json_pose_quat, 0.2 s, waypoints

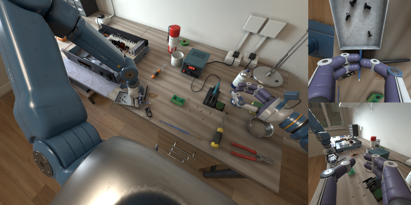R 517 -79 240, 41 90 -17, 91 -41 0, 19, tips 0 -18 145, 12 17 147, -12 18 147. L 405 294 11, 2 -11 -99, 97 22 0, 0, tips 0 9 129, 12 -7 130, -12 -7 130. Camera 135 36 607, 44 27 -86, 52 -86 -1
{"right": {"position": [0.517, -0.079, 0.240], "rotation": [0.350, -0.644, -0.414, -0.540], "gripper": 0.019, "thumb": [0.000, -0.018, 0.145], "index": [0.012, 0.017, 0.147], "middle": [-0.012, 0.018, 0.147]}, "left": {"position": [0.405, 0.294, 0.011], "rotation": [0.044, 0.622, 0.781, -0.038], "gripper": 0.000, "thumb": [0.000, 0.009, 0.129], "index": [0.012, -0.007, 0.130], "middle": [-0.012, -0.007, 0.130]}}

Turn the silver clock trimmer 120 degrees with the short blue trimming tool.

{"right": {"thumb": [0.000, -0.019, 0.145], "index": [0.012, 0.018, 0.146], "middle": [-0.012, 0.018, 0.146]}, "left": {"position": [0.408, 0.294, 0.024], "rotation": [0.043, 0.622, 0.781, -0.037], "thumb": [0.000, 0.007, 0.128], "index": [0.012, -0.004, 0.129], "middle": [-0.012, -0.003, 0.129]}}
